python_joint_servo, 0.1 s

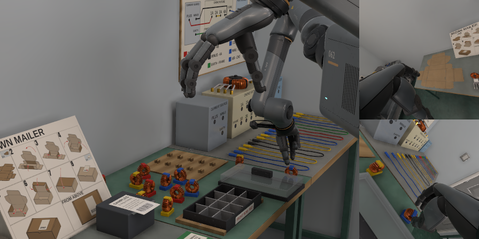R joints 27 115 -92 134 -127 70 -18, 79 -456 83, -19 4 -98, -47 -88 5, 28, tips 16 25 123, 26 69 125, 6 69 125, -13 40 66. L joints 19 90 17 123 87 -90 38, 492 352 504, 0 0 -100, -100 0 0, 96, tips 17 13 122, 29 -106 123, 6 -107 125, -18 -107 121. Torso joints 737. Base. Camera 690 1203 687, -14 -95 -27, -99 14 1
right.servo_j([0.473, 2.012, -1.612, 2.345, -2.212, 1.230, -0.319])
right.gripper.move(0.028)
right.move_thumb(0.016, 0.025, 0.123)
right.move_index(0.026, 0.069, 0.125)
right.move_middle(0.006, 0.069, 0.125)
right.move_ring(-0.013, 0.040, 0.066)
left.servo_j([0.337, 1.569, 0.294, 2.149, 1.517, -1.573, 0.666])
left.gripper.move(0.096)
left.move_thumb(0.017, 0.013, 0.122)
left.move_index(0.029, -0.106, 0.123)
left.move_middle(0.006, -0.107, 0.125)
left.move_ring(-0.018, -0.107, 0.121)
torso.move(0.737)
base.move(0.000, 0.000, 0.000)

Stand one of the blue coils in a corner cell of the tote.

right.servo_j([0.456, 2.003, -1.623, 2.328, -2.235, 1.209, -0.317])
right.move_thumb(0.017, 0.025, 0.123)
right.move_ring(-0.013, 0.040, 0.067)
left.servo_j([0.333, 1.567, 0.299, 2.150, 1.515, -1.575, 0.665])
